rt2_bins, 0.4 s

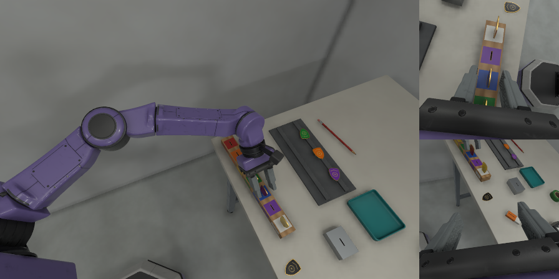R 506 -185 161, 57 57 -59, 82 -39 42, 94. L 655 118 58, 0 -62 -79, -100 0 0, 40. Camera 442 -39 700, 19 50 -84, 90 -44 -6

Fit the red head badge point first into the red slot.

0 128 128 128 128 128 128 0 128 128 127 128 128 128 255
